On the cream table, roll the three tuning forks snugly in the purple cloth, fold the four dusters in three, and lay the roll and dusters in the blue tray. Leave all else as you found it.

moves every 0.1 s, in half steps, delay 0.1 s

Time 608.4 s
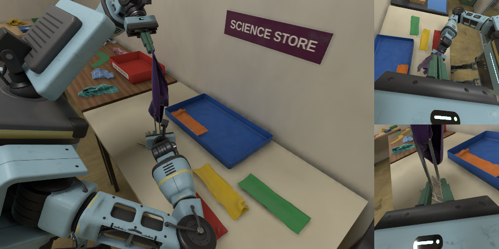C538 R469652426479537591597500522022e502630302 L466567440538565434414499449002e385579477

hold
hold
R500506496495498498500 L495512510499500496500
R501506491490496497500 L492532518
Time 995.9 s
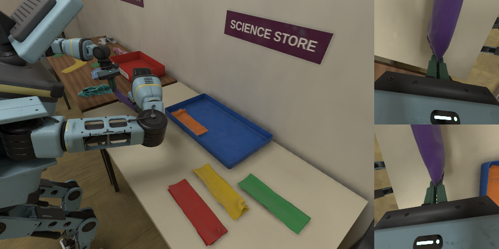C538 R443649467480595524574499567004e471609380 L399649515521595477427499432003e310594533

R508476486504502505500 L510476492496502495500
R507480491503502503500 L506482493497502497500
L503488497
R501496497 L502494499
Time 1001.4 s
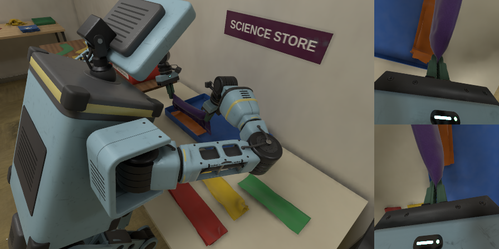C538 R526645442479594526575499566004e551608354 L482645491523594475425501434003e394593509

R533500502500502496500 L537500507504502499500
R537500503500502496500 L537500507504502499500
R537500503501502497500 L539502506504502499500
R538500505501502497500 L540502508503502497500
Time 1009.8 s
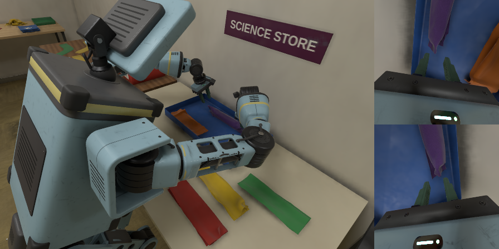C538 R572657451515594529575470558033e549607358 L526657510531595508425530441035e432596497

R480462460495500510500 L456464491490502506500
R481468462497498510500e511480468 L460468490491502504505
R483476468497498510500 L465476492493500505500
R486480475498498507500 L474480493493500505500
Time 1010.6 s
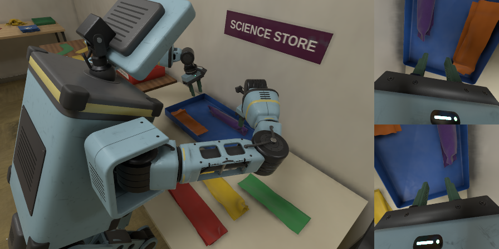C538 R566647440505596527577479560041e552603350 L514648508526596499422520440040e423591502

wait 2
B500499500
B500496500
B499491500
B498485499
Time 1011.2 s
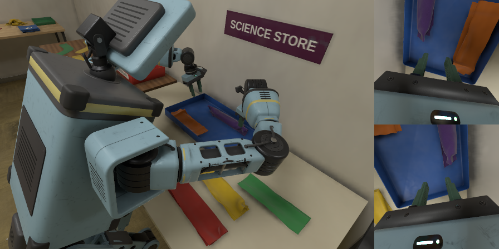C538 R567647439505596527577479560041e553603349 L515648507527596499423520440040e424591500

B498481499
B498477499
R502502499 B498473499
B497469499
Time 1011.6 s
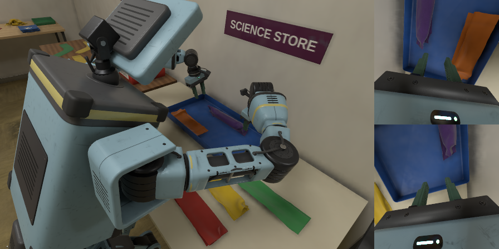C538 R572647432505596527577479560041e559603341 L520648499526596499422520440040e430591492

B497467499
B497465499
B497463499
B497462499
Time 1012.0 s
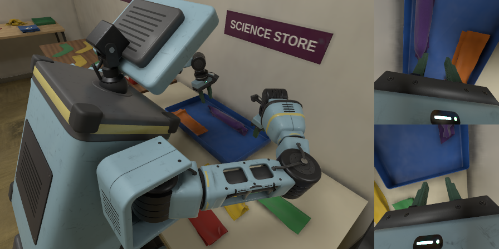C538 R581648419505596527578479560041e568603328 L529648487526596499422520441040e440591480

B497463499
B496463498
B496464498
B497466499
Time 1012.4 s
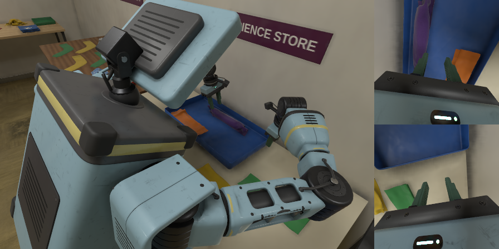C538 R591648405505596527578479559041e577603314 L540648474526596498422520441040e450591467

B498469499
B498472499
B498475499
B498479500
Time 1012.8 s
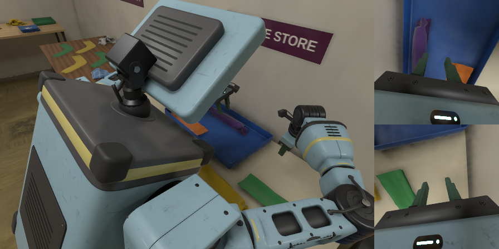C538 R599648394505596527578479559041e584603304 L548648463526596498422520441040e457591457

B498484500
B499489500
B499494499
hold
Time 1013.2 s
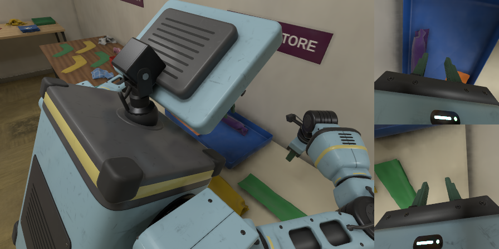C538 R603648389505596527578479559041e587603299 L552648457526596498422520441040e460591452

hold
hold
R500500500
hold
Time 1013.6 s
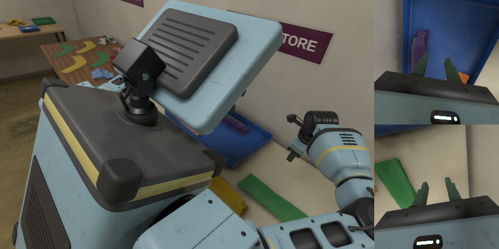C538 R603648389506596527578479559041e587603299 L552648457526596498422520441040e460591453

hold
hold
R500500489498508501500 L504500481498492501500
R500502478497514503500 L508500460497482503500
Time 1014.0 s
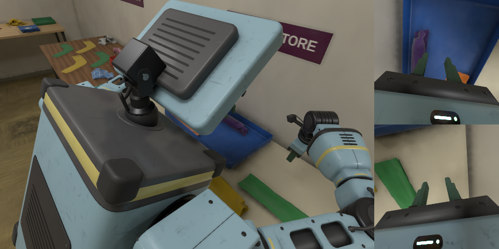C538 R603648388506596526580480557041e587603299 L552648456526596498423520439040e461591452

R500502472497518503500 L512502446498476505500
R499504470497522503500 L515502443498474505500
R499504468498524505500 L514504441495472504500
R498504467496526506500 L513504439495470504500
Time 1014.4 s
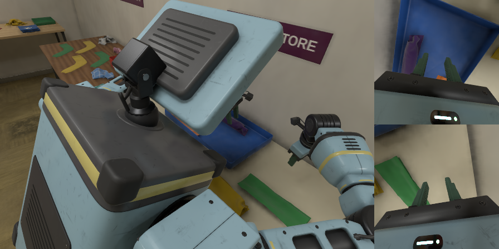C538 R603648382507597523588483544041e588604294 L555648444523597501435516425040e466590450

R499506464496528506500 L514504435496468506500e533486479
R499508464496528506500 L515504432496466506500
R500508461496530506500e501496476 L514504430496464506500
R498506462494530507500 L514504430494464507503
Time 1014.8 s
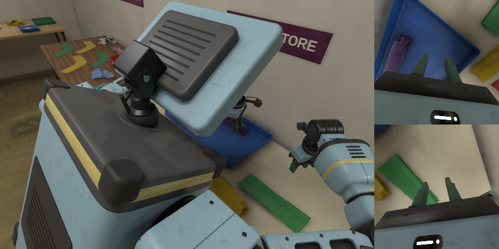C538 R603650374508598518596488525041e589604288 L558649430519598503456511411040e473588445

R498510460494530507500 L514506430494462507500
R496514461494532507500 L512512431494462507500
R498508462496534506500 L514508430496462506500
R496510463494534507503 L513508433496462506500
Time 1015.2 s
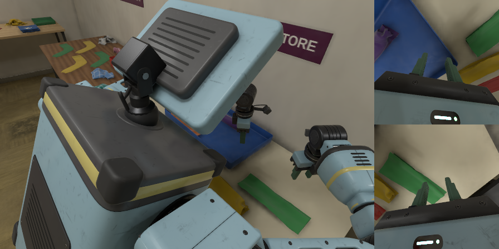C538 R602652365507599513600493501041e589605283 L561651415513599504482506402043e481588437

R495512464494532507500 L512508436494462507500
R495514465494532507500 L512508437493464505500
R495514465494532507500 L509510441495464504500
R494514468496532506500 L508510443496464506500e529500463
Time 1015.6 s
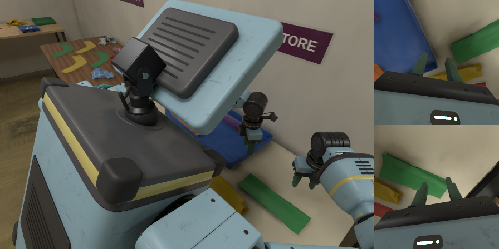C538 R601655358505600507597497477044e589606278 L563652401508600503510502400043e489589430

R495514470496530506500 L506512448496466506500e527500464
R493516471496530506500 L505512453495468504500
R494516472495530504500 L505516457495468504500
R493522475495530504500 L502524461497468503500
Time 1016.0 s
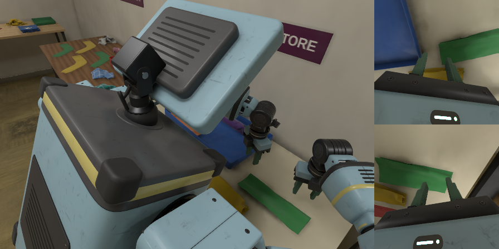C538 R600658351502600503590499456044e588607274 L565655391503600501534500406043e494590423

R491530478496532501500 L500532461499468503500
R491538476496532501500 L501542463499468503500
R491542478496532501500e498510484 L500550468497468503500
R490542480498530501500 L499550470496470501500e512524480
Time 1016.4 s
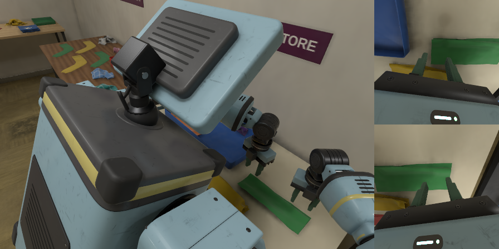C538 R598665346501600500577499436044e587610271 L565664383501600500556500417043e497596417

R492534484497524499500 L500542477498476501500
R493526488498518501500 L500532483500482500500
R495518493498510501500 L498522490
hold
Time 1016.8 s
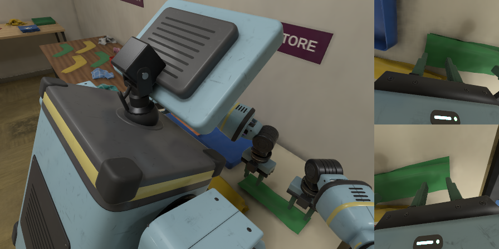C538 R596671344502600498567497425044e587612269 L565671379500600500567500425043e499599414

L501500502500500500500
hold
L500500500
R500502500
R500508500 L500506500
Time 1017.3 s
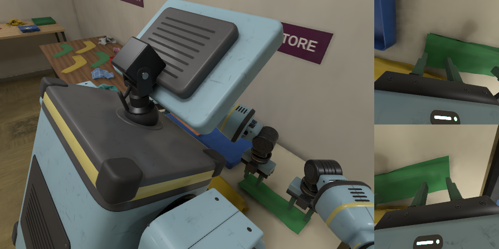C538 R596671344502600498567497426044e587612269 L565671379500600500567500425043e499599414

R502514499 L500514500
R502520499 L500520500
R502522499 L500522500
R500520500 L500520500
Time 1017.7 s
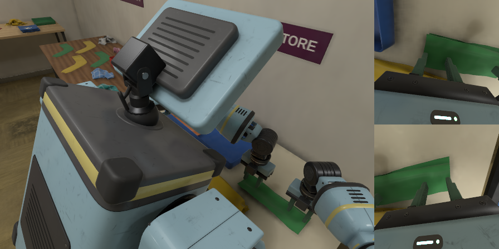C538 R596675344501600498567497426044e586613269 L565674379500600500567500425043e499602414

R500516500 L500516500
hold
hold
R500500500
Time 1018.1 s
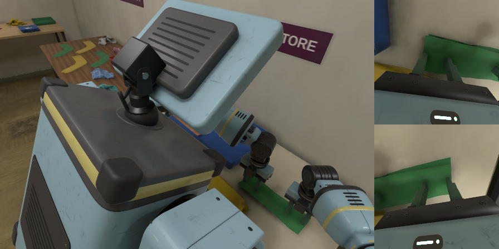C538 R597677344502600498567497426044e586614269 L565677379500600500567500425043e499603414

hold
L500502500
R500504500 L500504500
R500508500 L500506500
R500508500 L502506499
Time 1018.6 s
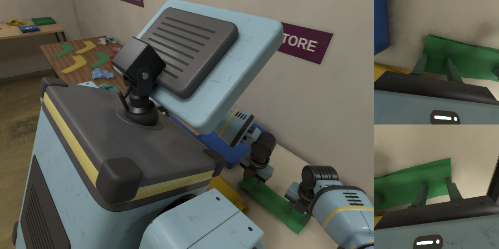C538 R597678344502600498567497426044e586614269 L565678379500600500567500425043e499603413

R500508500 L500506500
R500508500 L500508500
R500510500 L500508500
R500510500 L500508500
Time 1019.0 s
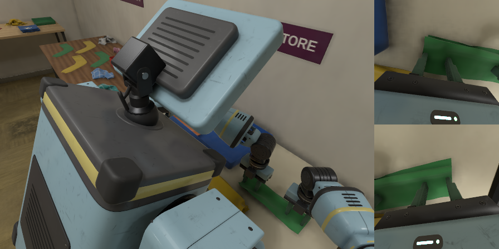C538 R597679344502600498567497426044e586615269 L565679379500600500567500425043e499604413

R500510500
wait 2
R500510500501500502500
R500510500503500503500
R500508500
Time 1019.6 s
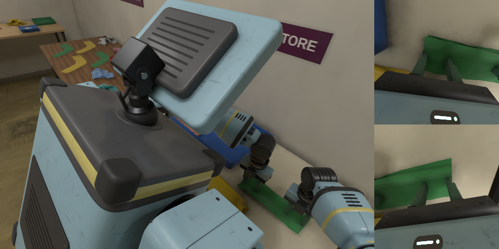C538 R597679344501600499567498426044e586615269 L565679379500600500567500425043e499604413

hold
hold
R500508500501500502500
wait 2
R500508500501500502495 L501508497500500500496
R498508501
